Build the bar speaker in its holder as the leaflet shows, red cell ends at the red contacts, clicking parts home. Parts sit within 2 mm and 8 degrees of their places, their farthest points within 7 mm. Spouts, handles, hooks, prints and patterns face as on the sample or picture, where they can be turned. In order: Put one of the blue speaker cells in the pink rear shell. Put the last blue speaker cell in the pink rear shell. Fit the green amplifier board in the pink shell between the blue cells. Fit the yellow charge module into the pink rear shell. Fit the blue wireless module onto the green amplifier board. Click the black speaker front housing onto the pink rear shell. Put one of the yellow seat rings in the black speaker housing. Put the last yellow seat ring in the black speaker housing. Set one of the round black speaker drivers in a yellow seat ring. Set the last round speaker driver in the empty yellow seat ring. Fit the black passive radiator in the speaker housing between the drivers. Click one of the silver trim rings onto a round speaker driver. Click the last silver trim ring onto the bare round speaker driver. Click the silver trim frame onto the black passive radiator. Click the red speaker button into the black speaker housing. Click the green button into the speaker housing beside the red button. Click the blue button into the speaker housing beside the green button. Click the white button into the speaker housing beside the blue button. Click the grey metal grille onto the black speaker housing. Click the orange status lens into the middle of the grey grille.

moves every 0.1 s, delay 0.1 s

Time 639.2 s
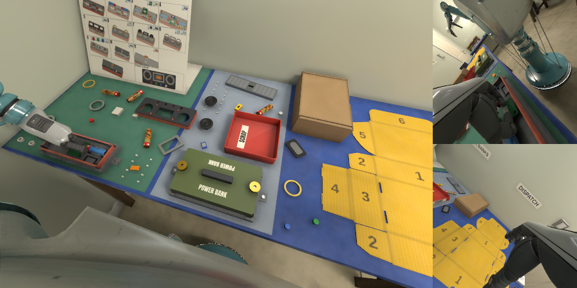C557 R625540250500600500530500595096t515488623i521606624m504606625e627550186 L398614316503599511404500529008t518470607i518438608m506456563e367536259 E518557

L500494500t499505501i499496500
L500488500t499502500i499496500m500500503
L500481500m500500506
L500477500t500499499m500501507
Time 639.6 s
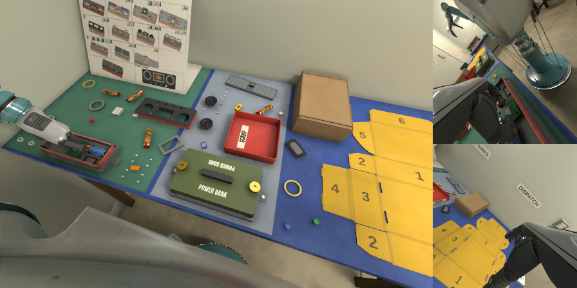C557 R625540250500600500530500595096t515488623i521606624m504606625e627550186 L397611316503599511404500529015t517475607i517433608m506456564e367536258 E518557

L500479500m500500506
L500484500m500500505
L500491500
Lm500500502
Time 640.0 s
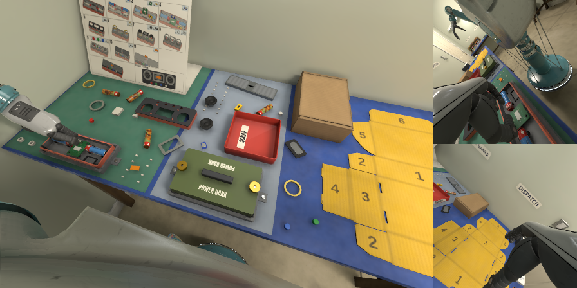C557 R625540250500600500530500595096t515488623i521606624m504606625e627550186 L397603316503599511404500529015t517474606i517432608m506456572e367535255 E518557

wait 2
Lt501500502i500499502
Lt501506509i498492510
Lt502520517i498478517
Lt501531515i499470513
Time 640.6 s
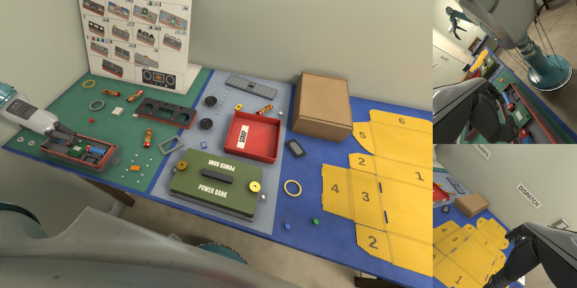C557 R625540250500600500530500595096t515488623i521606624m504606625e627550186 L397602316503599511404500529021t518477612i516427615m506456574e367535255 E518557

Lt498531508i500476506
Li501484499
Lt497509499
Li500497499
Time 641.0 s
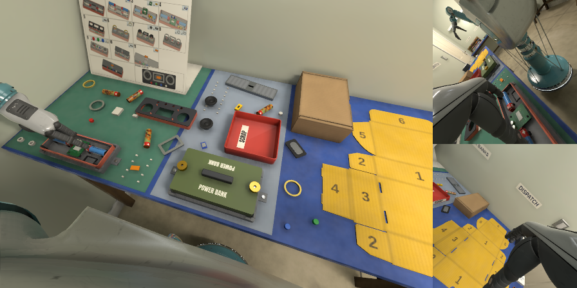C557 R625540250500600500530500595096t515488623i521606624m504606625e627550186 L397602316503599511404500529069t517510624i515396624m506456574e367535255 E518557

hold
L504497502500499500500t500491501i500505501
L511492504500497500500t500487501i500510502
L523490508500494500500t500485501i500515502
L535493513499490500500t500488500i500514501
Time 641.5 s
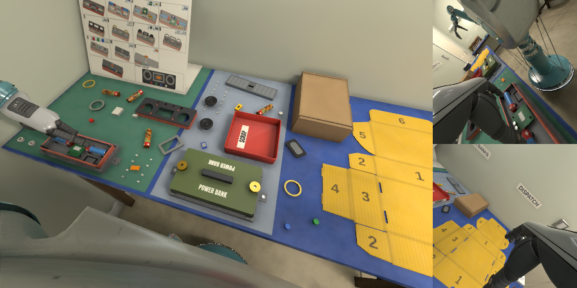C557 R625540250500600500530500595096t515488623i521606624m504606625e627550186 L399601317503599511404500527061t516504624i515400625m506456574e367535255 E518557

L545496517499487499500t500488500i500511500
L550499519499485499500t500487500i500509500
L552500519499484499500t500487500i500510500
L552500519499484499500t500490500i500510500
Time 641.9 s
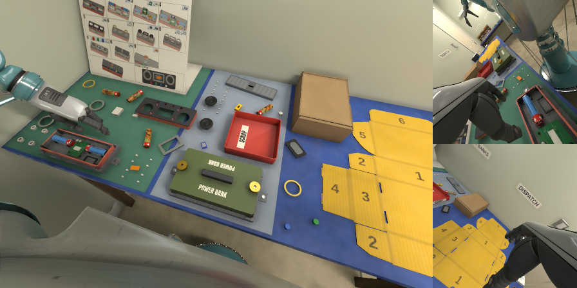C557 R625540250500600500530500595096t515488623i521606624m504606625e627550186 L417599324501600509401500510038t515489625i515415626m506456574e368535261 E518557

L552499519499484499500t500498500i500510500
L552500519499484499500t500499500
L552500519499485498500t500502500i500502500
L552500519499485498500t500495499i500505499
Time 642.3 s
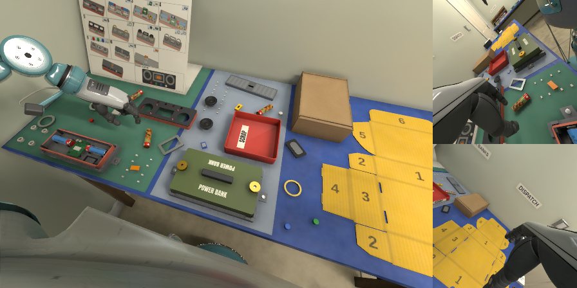C557 R625540250500600500530500595096t515488623i521606624m504606625e627550186 L438599332500600507401501487025t515481625i515427626m506456574e371537273 E518557

L552500519499484499500t500497500i500500499e521505539
L552500519499484499500
L552499520499484499500
L552500519499484499500
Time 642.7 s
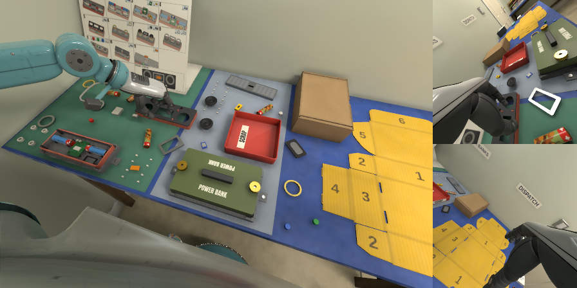C557 R625540250500600500530500595096t515488623i521606624m504606625e627549186 L460599340500600506406502466021t516478624i516428625m506456574e380540290 E518557

L551500520499484499500
L551500520499484499500
L551500520499484500500
L552500519499484500500
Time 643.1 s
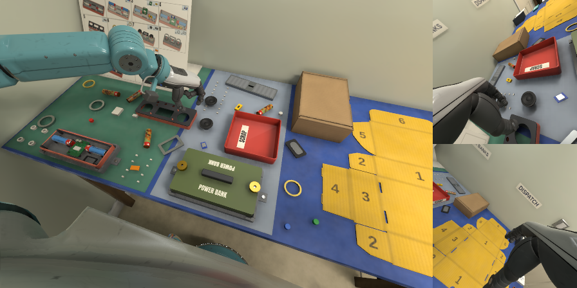C557 R625540250500600500530500595096t515488623i521606624m504606625e627549186 L482599348500600503416502446021t516478625i515427625m506456574e395542306 E518557

L551500519499484499500
L549501519500484499500
L544504517500485499500e549504516
L538508514499486499500
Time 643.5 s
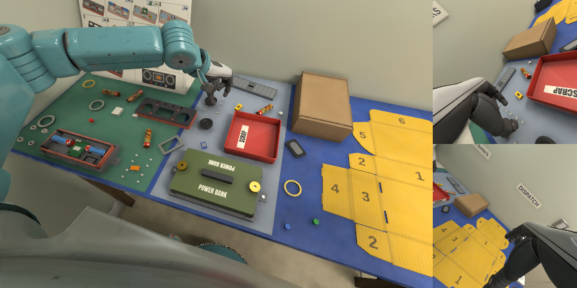C557 R625540250500600500530500595096t515488623i521606624m504606625e627549186 L504599356500600502431501428021t516478625i515427625m506456574e416545318 E518557

L528513511499489500500
L518519507
L509519504
L503516502
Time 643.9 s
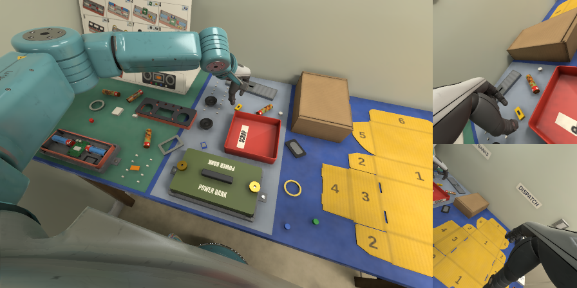C557 R625540250500600500530500595096t515488623i521606624m504606625e627550186 L516604361500600500442500419021t516478625i515427625m506456574e432548321 E518557

L500510500
L500505500
hold
hold
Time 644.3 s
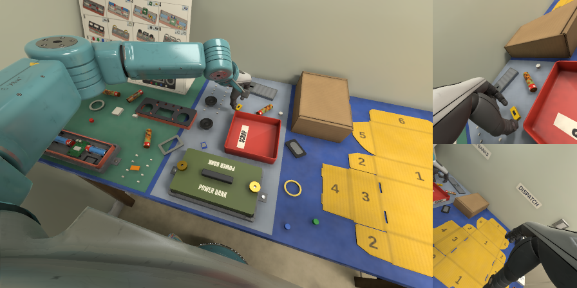C557 R625540250500600500530500595096t515488623i521606624m504606625e627550186 L517609362500600501442500419021t516478625i515427625m506456574e433550321 E518557

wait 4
L501504501
L503508502
L503511501
L502511501
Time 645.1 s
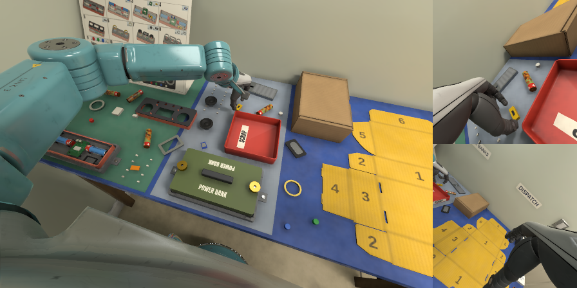C557 R625540250500600500530500595096t515488623i521606624m504606625e627550186 L518610362500600500442500419021t516478625i515427625m506456574e434551321 E518557

L501509501
L500507500
L500504500
hold
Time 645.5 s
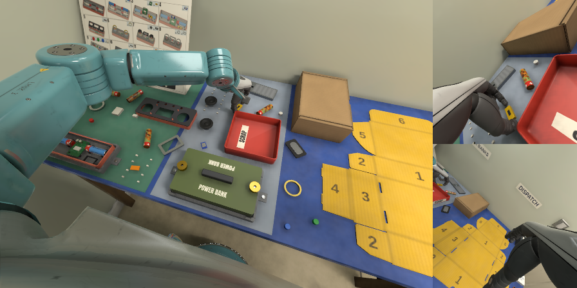C557 R625540250500600500530500595096t515488623i521606624m504606625e627550186 L518614362500600501442500419021t516478625i515427625m506456574e435554320 E518557

hold
Lt500495500i500503501
hold
Lt500495500i500504500
Lt500494500i500507500
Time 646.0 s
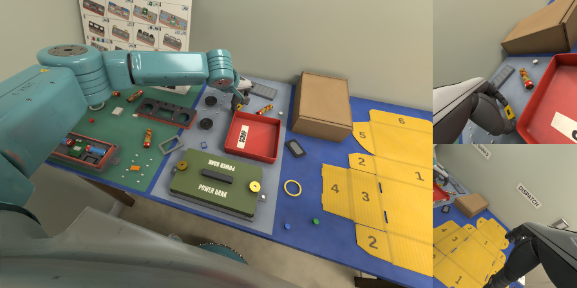C557 R625540250500600500530500595096t515488623i521606624m504606625e627550186 L518614362500600500442500419019t515476625i515429626m506456574e435554320 E518557

Lt500495500
Lt500499500i500501500
Lt500495498i500504498m500500499
Lm500500497
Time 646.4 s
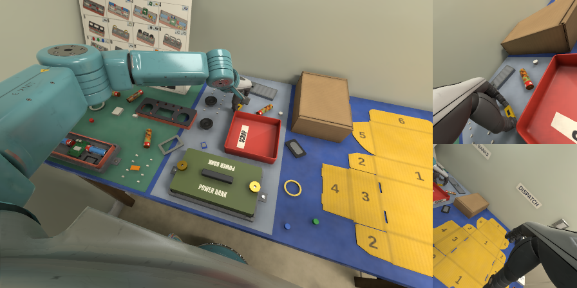C557 R625540250500600500530500595096t515488623i521606624m504606625e627550186 L518614362500600501442501419015t515474625i515432626m506456574e435554320 E518557

Lt500493499i500506499
Lm500500497
hold
Lm500500498
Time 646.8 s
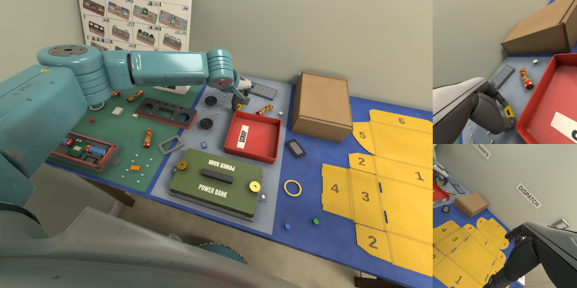C557 R625540250500600500530500595096t515488623i521606624m504606625e627550186 L518614362500600500442500419014t515474625i515432626m506456570e435554320 E518557

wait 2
L500500501
L500498501
L500496500
L500494500
L500492500
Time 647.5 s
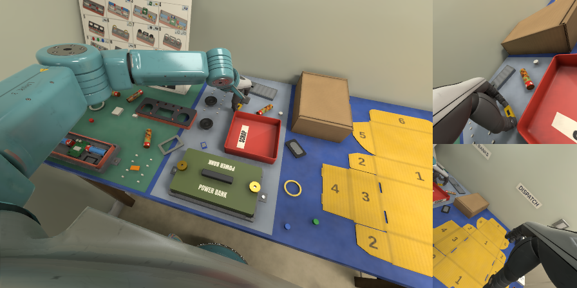C557 R625540250500600500530500595096t515488623i521606624m504606625e627550186 L518614362500600500442500419014t515473625i515432626m506456569e435553320 E518557

L500492500e499493501
L500495500
hold
hold
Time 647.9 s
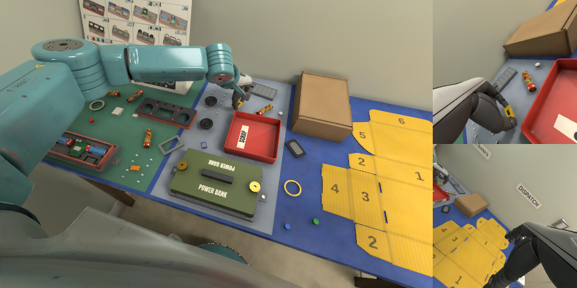C557 R625540250500600500530500595096t515488623i521606624m504606625e627550186 L518611362500600501442501419014t515473625i515432626m506456569e435551321 E518557

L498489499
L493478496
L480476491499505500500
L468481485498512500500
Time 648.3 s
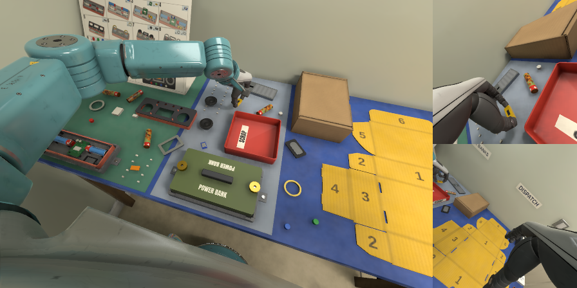C557 R625540250500600500530500595096t515488623i521606624m504606625e627550186 L517606362500600501442501419014t515473625i515432626m506456569e433549321 E518557

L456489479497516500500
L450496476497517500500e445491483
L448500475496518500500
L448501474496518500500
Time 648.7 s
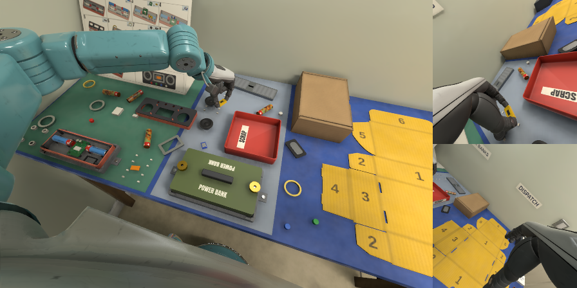C557 R625540250500600500530500595096t515488623i521606624m504606625e627550186 L500601353500600498427499432014t515473625i515432626m506456569e413545316 E518557

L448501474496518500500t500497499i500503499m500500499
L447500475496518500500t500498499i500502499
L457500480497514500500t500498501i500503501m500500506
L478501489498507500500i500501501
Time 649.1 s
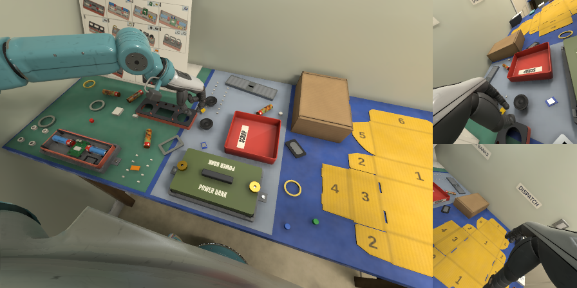C557 R625540250500600500530500595096t515488623i521606624m504606625e627550186 L479601342499600493412496453004t516467624i515438624m507456568e393543304 E518557

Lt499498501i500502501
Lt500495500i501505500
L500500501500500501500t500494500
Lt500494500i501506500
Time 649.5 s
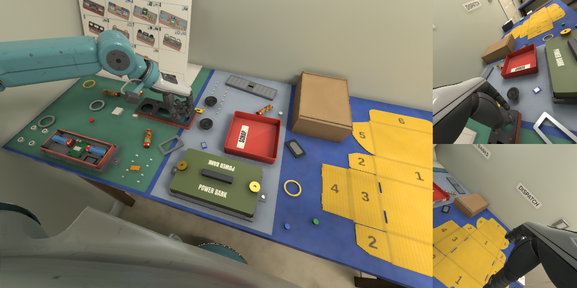C557 R625540250500600500530500595096t515488623i521606624m504606625e627550186 L473601339499600492409495458001t515464625i516441626m507456574e389543300 E518557

L500500500t500495500i501505500
L500500500t500499500i500503500
L501496502500502500500t500508500i499494500
L503492506500504500500t500514499i499487499
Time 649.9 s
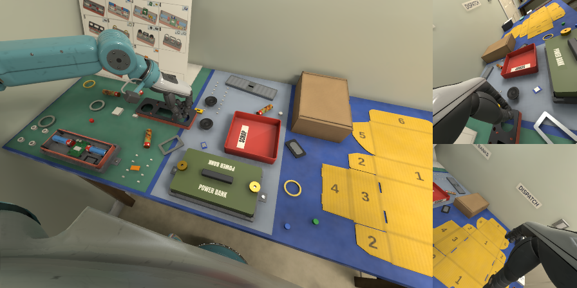C557 R625540250500600500530500595096t515488623i521606624m504606625e627550186 L473601340498600492409495459000t515459625i517446626m507456575e389543301 E518557

L505492510500509499500t500518499i499482499
L506494511500514499500
L506497512500517499500t500508500
L507498514501518498500
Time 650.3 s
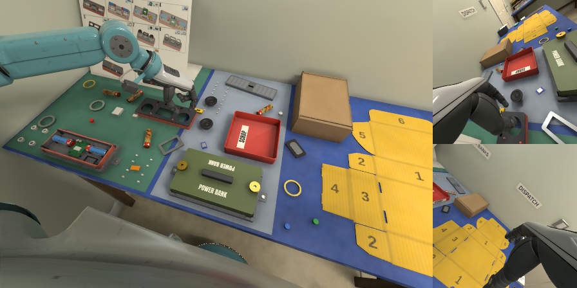C557 R625540250500600500530500595096t515488623i521606624m504606625e627550186 L475598343498600492405496470017t515476624i516430625m507456575e392543303 E518557

L508499515501519498500
L508500515500519499500
L508500515500519499500
L507501515501520499500
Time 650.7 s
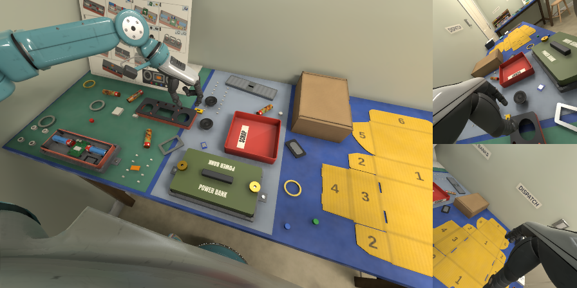C557 R625540250500600500530500595096t515488623i521606624m504606625e627550186 L478598349498600493400498497022t515479624i515428625m507456575e400545309 E518557

L506503514501520499500
L506504512501519499500
L506505510501517499500
L505506509501515499500e524501509
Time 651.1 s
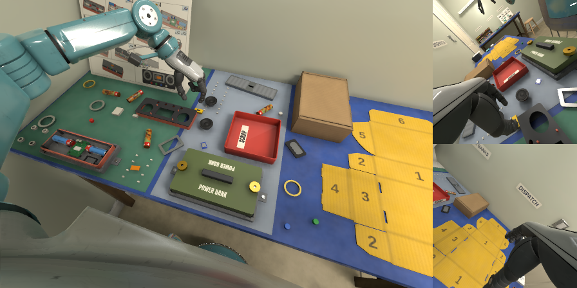C557 R625540250500600500530500595096t515488623i521606624m504606625e627550186 L480599355498600494403500525022t515479624i515427625m507456575e411547315 E518557

L504512509500510499500e521502507
L504519509500504500500
L503521506
L502517503
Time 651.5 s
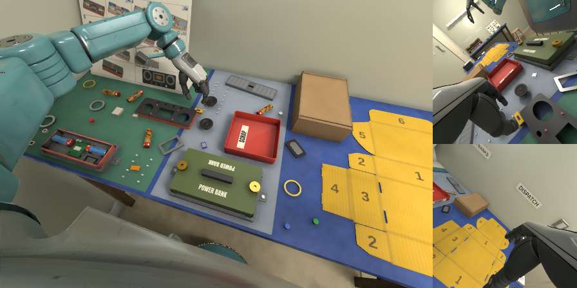C557 R625540250500600500530500595096t515488623i521606624m504606625e627550186 L482604359499600494408501539022t515479624i515427625m507456575e420549318 E518557

L500510500
L500504500
hold
hold
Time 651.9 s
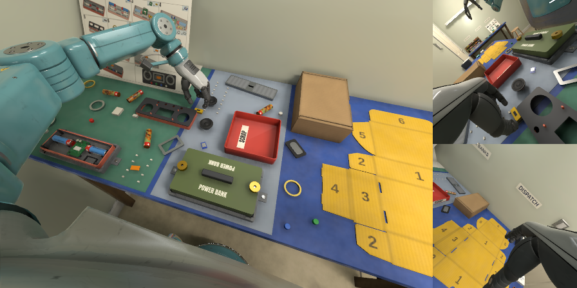C557 R625540250500600500530500595096t515488623i521606624m504606625e627550186 L483609359499600495408501539022t515479624i515427625m507456575e422551318 E518557

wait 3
L501504499
L502509497500501500500
L502512497
L501512498
